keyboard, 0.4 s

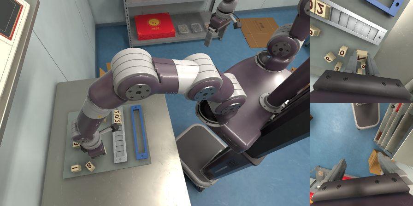R 302 577 707, 0 100 0, -76 0 -64, 94. L -211 718 193, -1 100 0, 38 0 -92, 27. Base. Camera 806, 1 86 51, 100 -1 0

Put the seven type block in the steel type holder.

L> d22 r7 w54 q35 x27
